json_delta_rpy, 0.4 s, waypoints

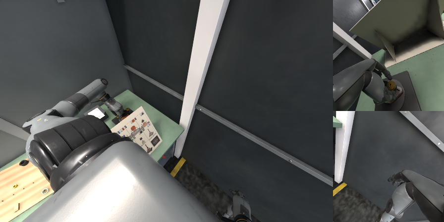R 292 -198 834, 1 1 -100, 100 0 1, 96, tips 17 -13 122, 29 106 123, 6 107 125, -18 107 121. L 247 616 901, -1 0 -100, -32 95 1, 17, tips 17 -23 124, 26 -69 125, 6 -44 75, -13 -40 66. Base. Head 40 52. Camera 108 49 1544, 48 40 -78, 64 -77 0

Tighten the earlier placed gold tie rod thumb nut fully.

{"right": {"thumb": {"thumb_x": 0.0, "thumb_y": 0.1, "thumb_z": 0.0}, "index": {"index_x": 0.0, "index_y": -0.1, "index_z": 0.0}, "middle": {"middle_x": 0.0, "middle_y": -0.1, "middle_z": 0.0}, "ring": {"ring_x": 0.0, "ring_y": -0.1, "ring_z": 0.0}}, "left": {"position": {"x": -0.8, "y": 1.9, "z": -0.2}, "rotation": {"roll": 0.2, "pitch": -0.2, "yaw": 29.9}, "thumb": {"thumb_x": 0.1, "thumb_y": -0.1, "thumb_z": 0.0}, "index": {"index_x": -0.3, "index_y": 0.1, "index_z": 0.0}, "middle": {"middle_x": 0.0, "middle_y": 0.0, "middle_z": 0.1}, "ring": {"ring_x": -0.1, "ring_y": 0.0, "ring_z": 0.1}}}
